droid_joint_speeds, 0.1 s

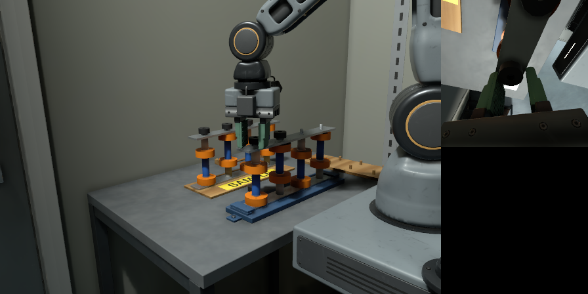R joints -28 -4 133 0 52 91, 324 142 1017, 0 0 -100, -89 -46 0, 32. Torso joints 506. Base. Camera -170 634 1182, 75 -62 -25, -64 -77 -3

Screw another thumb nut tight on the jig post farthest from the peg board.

[0.54, -0.02, 0.02, 0.02, 0.00, -0.55, 0.66, 0.000, 0.001, 0.000, 0.01]
